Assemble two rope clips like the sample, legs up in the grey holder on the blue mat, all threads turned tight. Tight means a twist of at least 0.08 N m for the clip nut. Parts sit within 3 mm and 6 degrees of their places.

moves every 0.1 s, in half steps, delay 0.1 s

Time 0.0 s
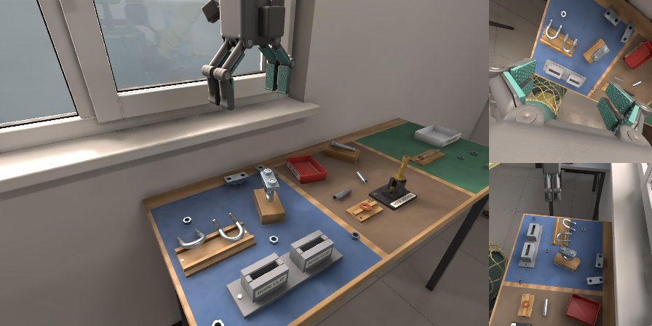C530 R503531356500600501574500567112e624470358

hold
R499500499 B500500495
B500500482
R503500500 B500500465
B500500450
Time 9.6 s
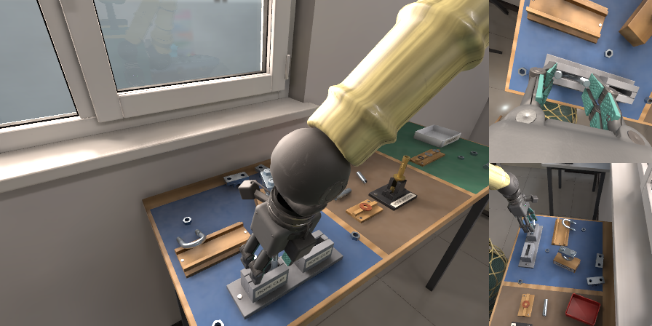C530 R510594325485596524585500553057e602452322

R500510500e490500499
R500504500e496502499
Re499502499
hold
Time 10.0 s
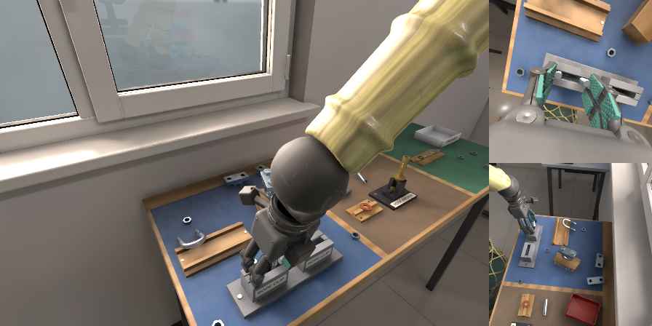C530 R510596325485596524585500553057e600452322

hold
R500502500500500500511
hold
hold
hold
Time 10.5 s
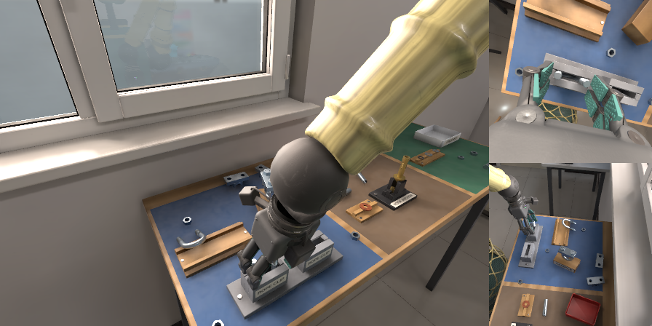C530 R510596325485596524585500553068e599452322

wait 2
R500496500
R500490500
R494480503499498499500
R486470509496498496500
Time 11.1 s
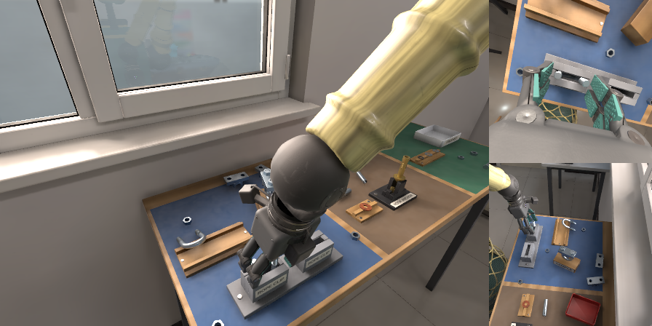C530 R510595325485596524585500553068e600452322

R470466521490500493500e524532554
R451466536481500488500
R430478550474500484500
R414490562468500479500e454596599
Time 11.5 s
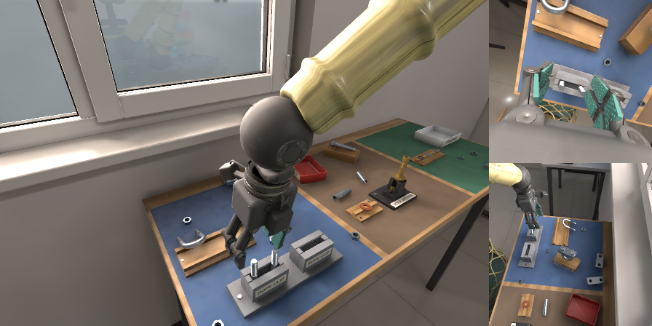C530 R502587331492599514584500554068e604458332

R407504567464500478500e430610595
R404514570462500476500e413616581
R406522568462500476500e398618564
R407532564464500478500e392622548
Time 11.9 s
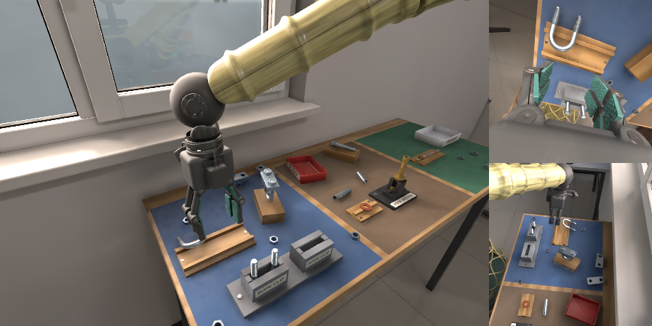C530 R483588346509599487584500554068e591480351

R416538559469500480500e394616531
R432542549475500483500e406604517
R449536535481500488500
R468528520490500493500
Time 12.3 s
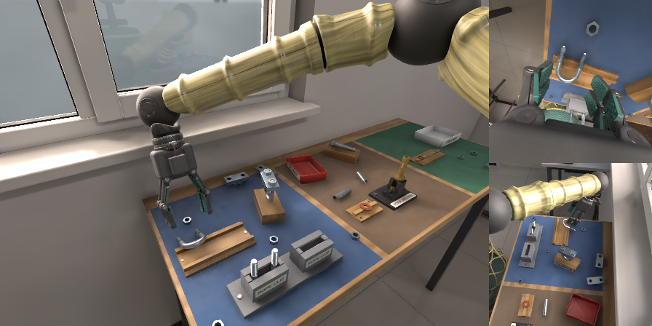C530 R467596358522591465584500554068e570505359

R485518511497500497500
R494508503
hold
hold
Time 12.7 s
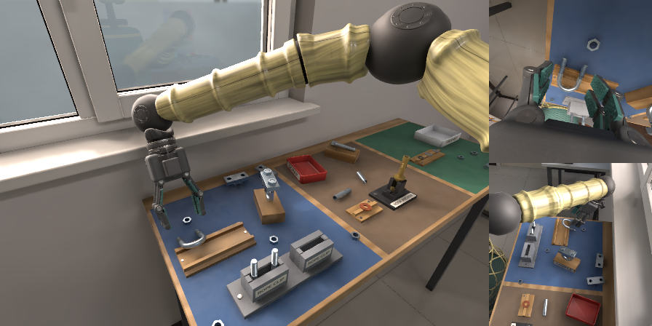C530 R464599360524589462584500554068e563512359

hold
R503506497
R507512493
R511524488501502501500
R515534487501504501500
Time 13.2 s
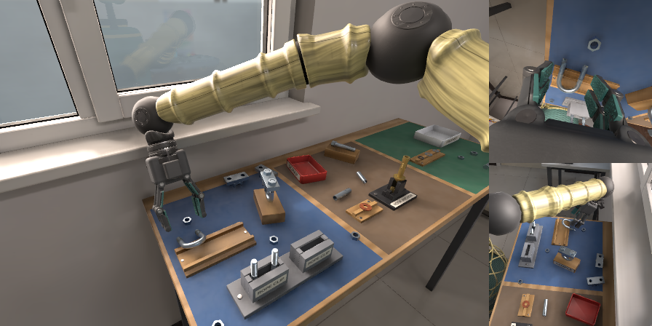C530 R465601359524589462584500554068e563512360

R516536485501504501500
R513532485e510508509
R508522488e507508507
R503512494e500506503
